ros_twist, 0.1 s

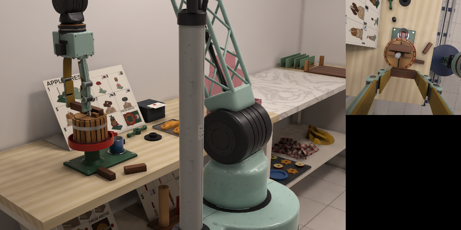R 645 90 257, -2 1 -100, -100 -9 2, 77. Base. Camera -640 832 683, 70 -64 -31, -68 -73 -1

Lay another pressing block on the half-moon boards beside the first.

twist: {linear: {x: 0.045, y: -0.050, z: -0.025}, angular: {x: 0.00, y: 0.00, z: 0.00}}
gripper: {position: 0.067}
cmd_vel: {linear: {x: 0.000, y: 0.000}, angular: {z: 0.00}}
